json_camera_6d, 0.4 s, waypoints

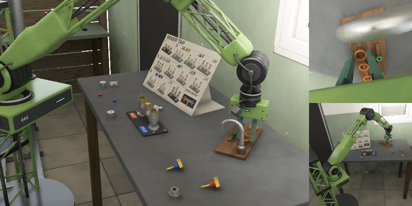R 293 117 1210, 0 91 41, -89 -19 42, 31. Base. Camera 616, 0 -92 -40
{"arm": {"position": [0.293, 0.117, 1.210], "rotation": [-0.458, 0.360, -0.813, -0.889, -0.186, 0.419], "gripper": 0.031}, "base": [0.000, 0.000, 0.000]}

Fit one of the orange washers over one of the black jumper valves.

{"arm": {"position": [0.257, 0.076, 1.207], "rotation": [-0.322, 0.377, -0.868, -0.946, -0.145, 0.288], "gripper": 0.027}, "base": [0.000, 0.000, 0.000]}
